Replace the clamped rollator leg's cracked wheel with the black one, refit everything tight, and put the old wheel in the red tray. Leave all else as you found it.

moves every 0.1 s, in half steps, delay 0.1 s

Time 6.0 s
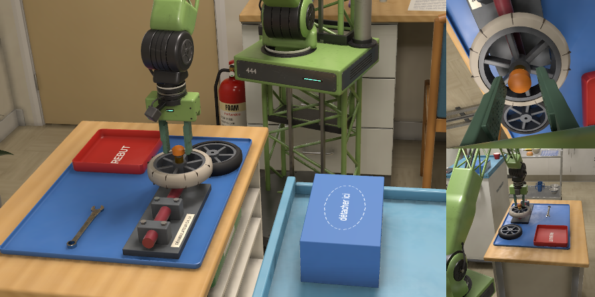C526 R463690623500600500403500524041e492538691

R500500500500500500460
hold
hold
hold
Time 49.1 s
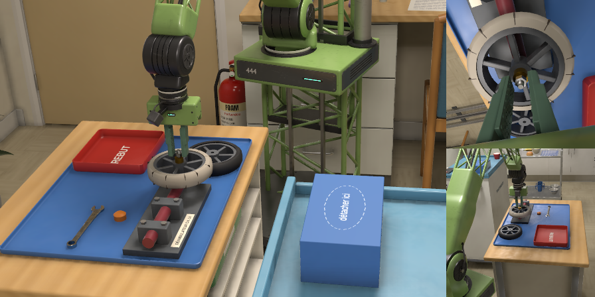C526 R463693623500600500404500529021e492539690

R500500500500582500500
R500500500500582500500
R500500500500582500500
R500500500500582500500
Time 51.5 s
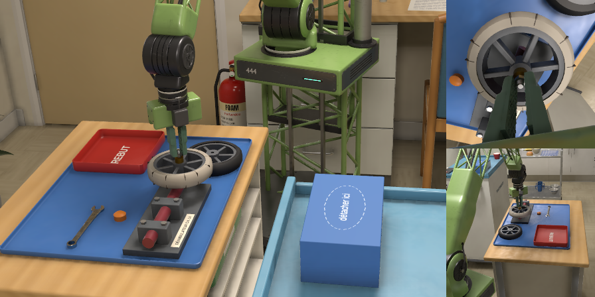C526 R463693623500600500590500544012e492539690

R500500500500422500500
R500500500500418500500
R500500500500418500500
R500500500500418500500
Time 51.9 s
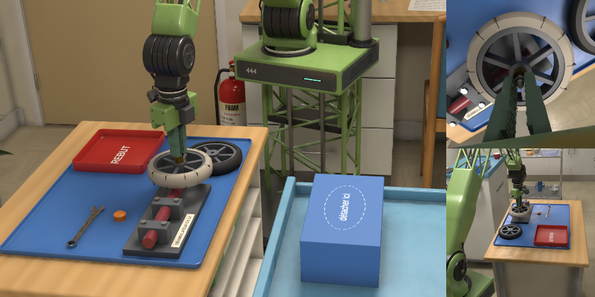C526 R463693623500600500551500586012e492539690

R500500500500418500500
R500500500500418500500
R500500500500418500500
R500500500500418500500
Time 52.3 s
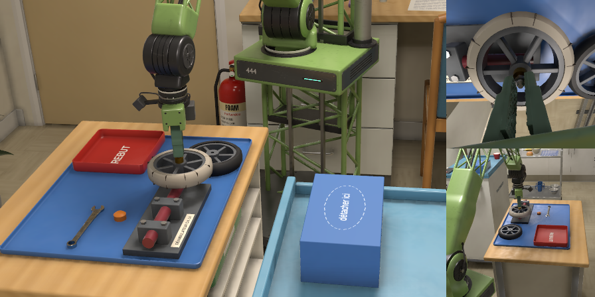C526 R463693623500600500492500600012e492539690

R500500500500418500500
R500500500500416500500
R500500500500416500500
R500500500500418500500
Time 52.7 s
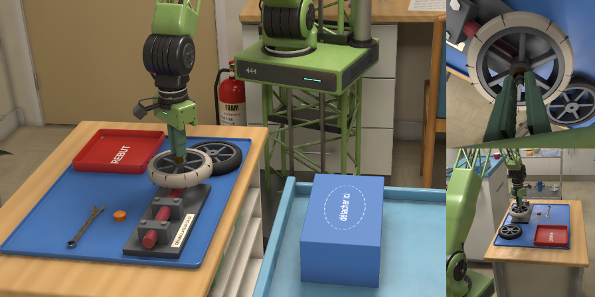C526 R463693623500600500429500570012e492539690

R500500500500418500500
R500500500500418500500
R500500500500418500500
R500500500500418500500
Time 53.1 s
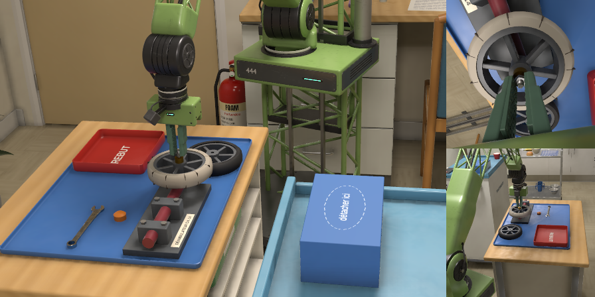C526 R463693623500600500403500523012e492539690

R500500500500418500500
R500500500500418500500
R500500500500418500500
R500500500500418500500
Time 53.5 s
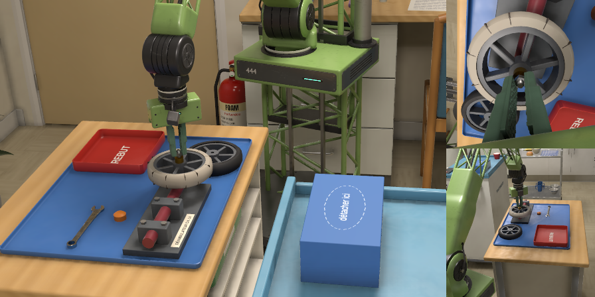C526 R463693623500600500407500462012e492539690

R500500500500418500500
R500500500500418500500
R500500500500418500500
R500500500500418500500
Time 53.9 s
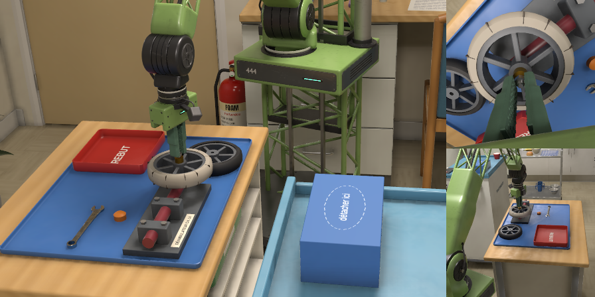C526 R463693623500600500447500415012e491539690

R500500500500418500500
R500500500500416500500
R500500500500416500500
R500500500500418500500
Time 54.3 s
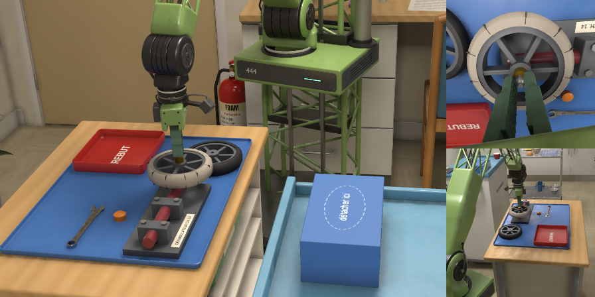C526 R463692623500600500507500400012e491539690

R500500500500418500500
R500500500500418500500
R500500500500418500500
R500500500500428500500
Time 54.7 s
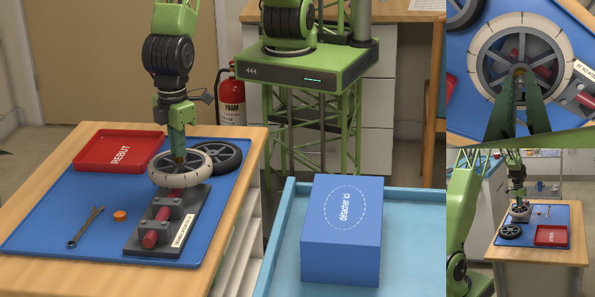C526 R463692623500600500563500423012e491539690

R500500500500460500500
R500500500500488500500
hold
hold
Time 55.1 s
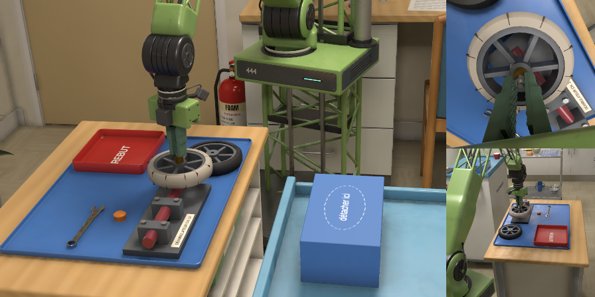C526 R463692623500600500581500442012e492539690

R500500500500500500508
hold
hold
hold
R500500500500510500500
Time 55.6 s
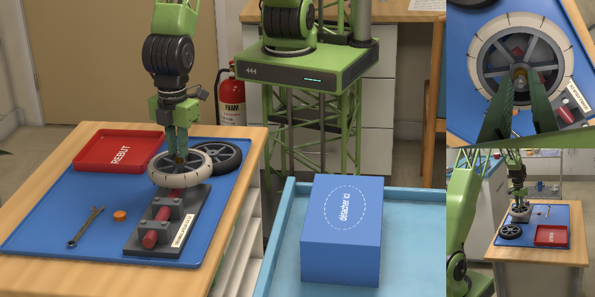C526 R463692623500600500581500442021e492539690

R500500500500542500500
R500500500500570500500
R500500500500580500500
R500500500500582500500
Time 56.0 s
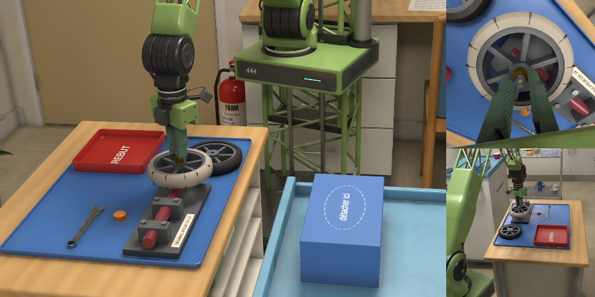C526 R463692623500600500561500421021e492539690

R500500500500582500500
R500500500500582500500
R500500500500582500500
R500500500500582500500
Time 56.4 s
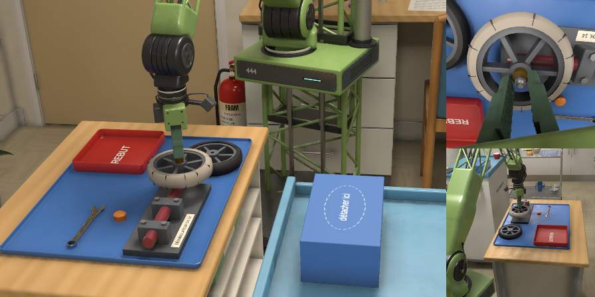C526 R463692623500600500504500400021e491539690

R500500500500582500500
R500500500500584500500
R500500500500584500500
R500500500500582500500
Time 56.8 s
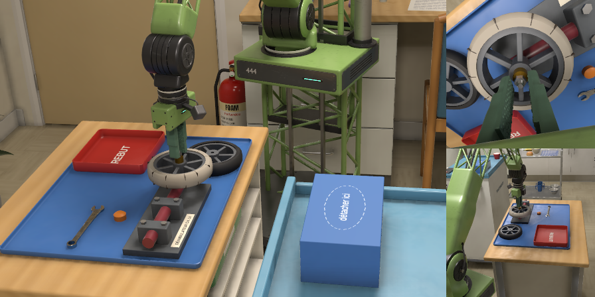C526 R463692623500600500438500421021e492539690

R500500500500582500500
R500500500500582500500
R500500500500582500500
R500500500500582500500
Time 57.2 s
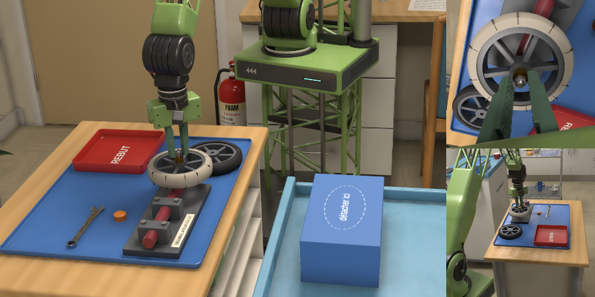C526 R463692623500600500404500472021e492539690

R500500500500582500500
R500500500500582500500
R500500500500582500500
R500500500500582500500
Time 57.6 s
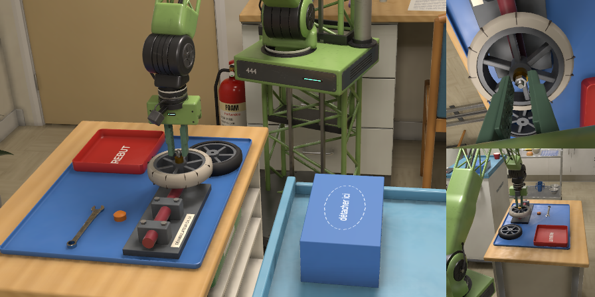C526 R463692623500600500403500526021e492539690

R500500500500582500500
R500500500500582500500
R500500500500582500500
R500500500500582500500
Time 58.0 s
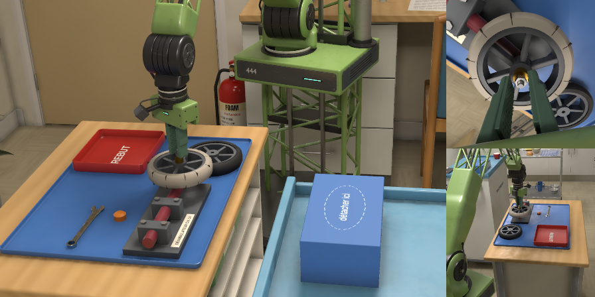C526 R463692623500600500437500577021e492539690

R500500500500582500500
R500500500500582500500
R500500500500582500500
R500500500500582500500
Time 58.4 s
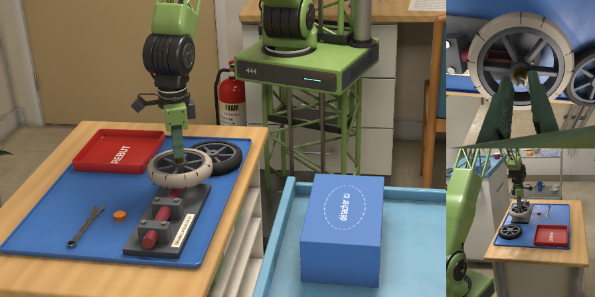C526 R463692623500600500501500600021e492539690

R500500500500582500500
R500500500498584500500
R500500500498584500500
R500500500500582500500
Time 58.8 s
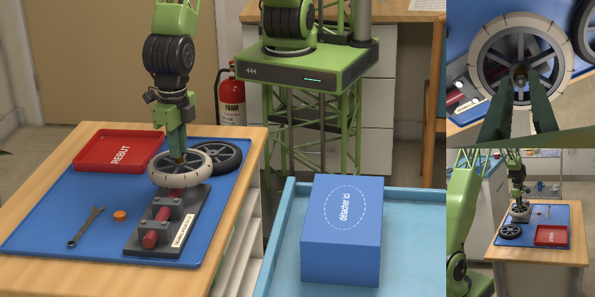C526 R463692623500600500553500585021e492539690

R500500500500582500500
R500500500500560500500
R500500500500526500500
R500502500500506500500
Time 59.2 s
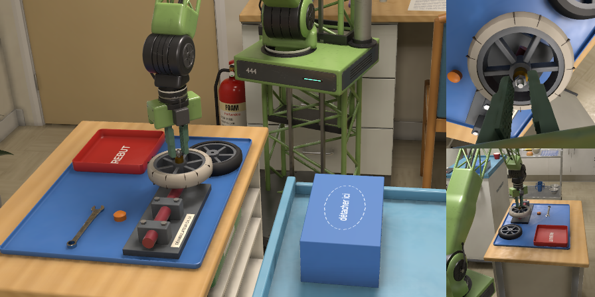C526 R463692623500600500590500543021e492539690

hold
R500500500500500500489
R500500500
hold
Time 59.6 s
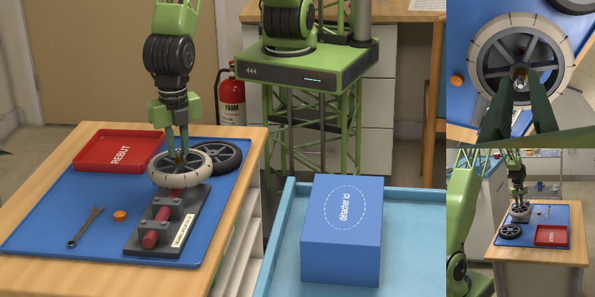C526 R463693623500600500591500541018e492539690

hold
hold
R500500500500478500500
R500498500500444500500
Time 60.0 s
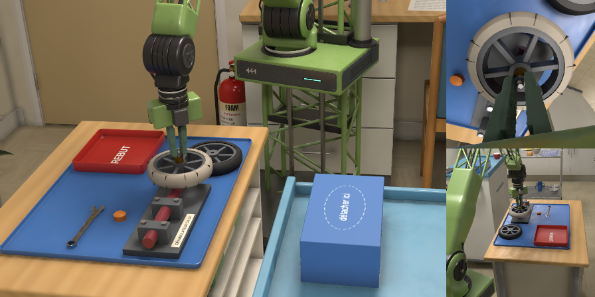C526 R463693623500600500590500543012e492539690

R500498500500424500500
R500500500500418500500
R500500500500418500500
R500498500500418500500
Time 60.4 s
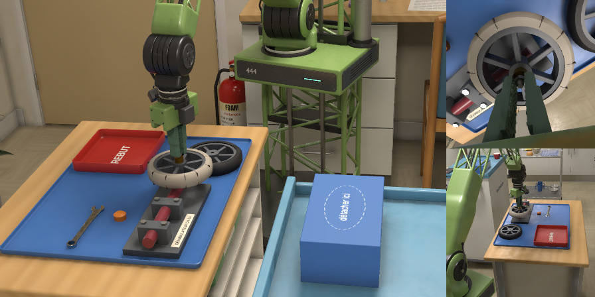C526 R463693623500600500554500584012e492539690

R500498500500418500500
R500500500500418500500
R500500500500418500500
R500500500500418500500
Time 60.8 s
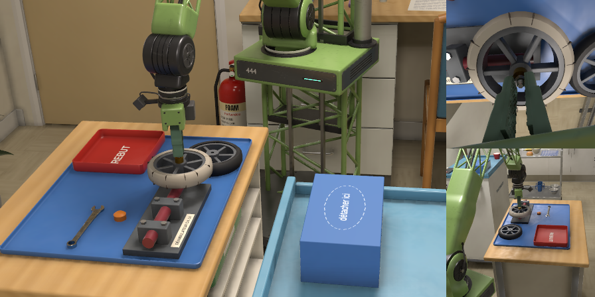C526 R463693623500600500495500600012e492539690

R500498500500418500500
R500498500500418500500
R500498500500418500500
R500500500500418500500
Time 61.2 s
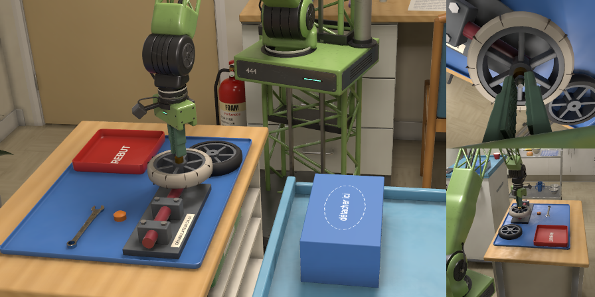C526 R463692623500600500437500578012e492539690

R500500500500416500500
R500498500500416500500
R500498500500418500500
R500498500500418500500
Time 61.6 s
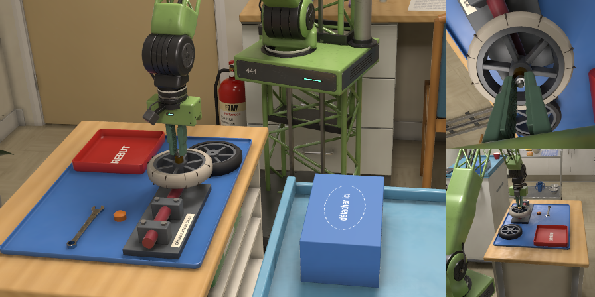C526 R463692623500600500403500526012e492539690

R500498500500418500500
R500500500500418500500
R500500500500418500500
R500498500500418500500
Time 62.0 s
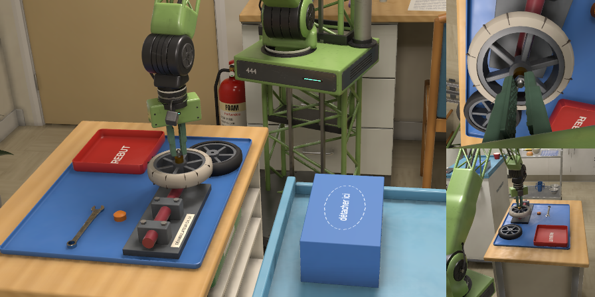C526 R463692623500600500406500465012e491539690

R500498500500418500500
R500500500500418500500
R500500500500418500500
R500500500500418500500
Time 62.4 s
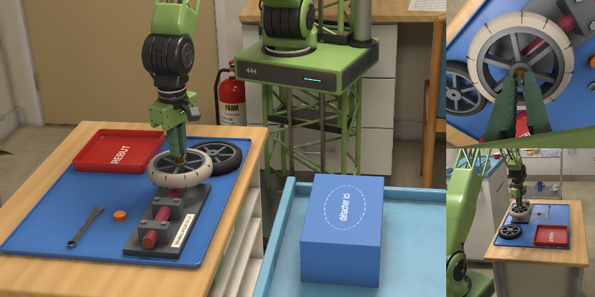C526 R463692623500600500444500417012e491539690

R500498500500418500500
R500498500500418500500
R500498500498418500500
R500500500498418500500
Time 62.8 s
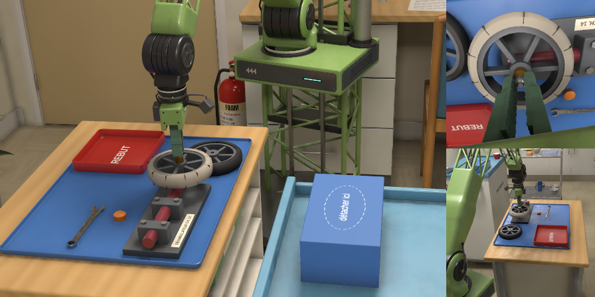C526 R463692623500600500503500400012e492539690

R500500500500438500500
R500500500500472500500
R500500500500494500500
hold
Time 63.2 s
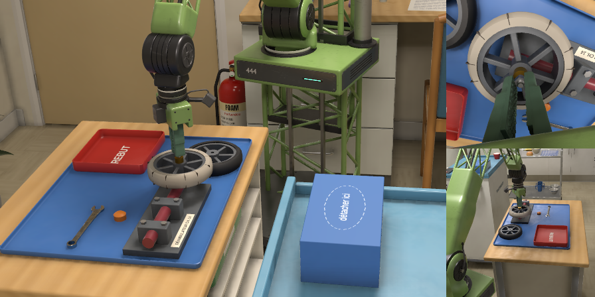C526 R463692623500600500538500407012e492539690

hold
R500496500
R500486500
R500476500
R500468500
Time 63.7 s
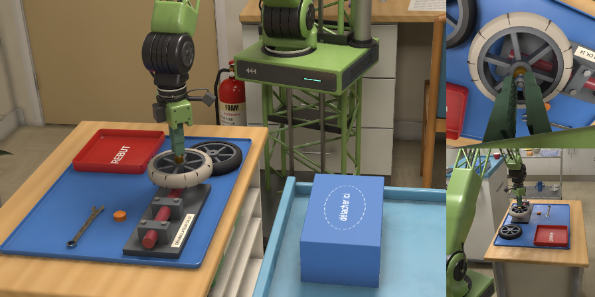C526 R463691623500600500538500407012e492538691

R488472501
R468484503
R442506505
R420522508
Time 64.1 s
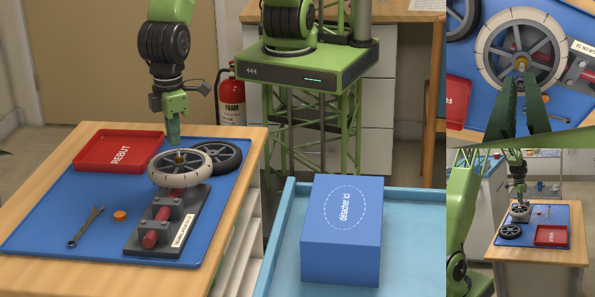C526 R460685624500600500538500407012e491536694

R408536511
R408546511
R412558510
R418566508
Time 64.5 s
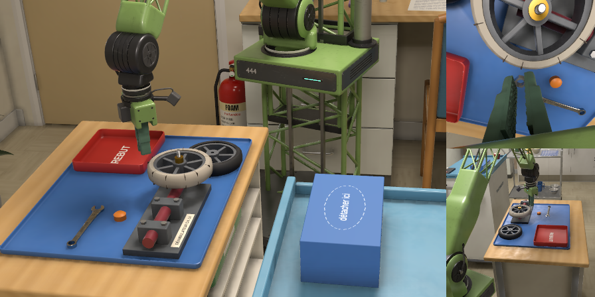C526 R441693626501600500538500407012e478543693

R432572507
R448578506
R464574502
R482562500
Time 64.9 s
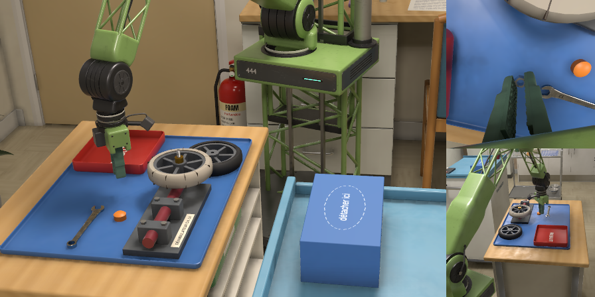C526 R426708627500600500537500407012e465555688

R494544501
R498528502
R498516500
R500506500500500500510
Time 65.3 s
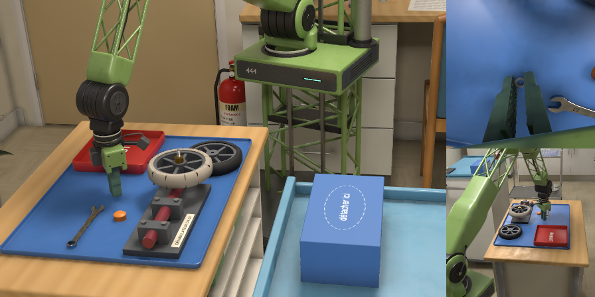C526 R424719627500600500538500407012e461562684

R500500500500500500507
hold
hold
hold
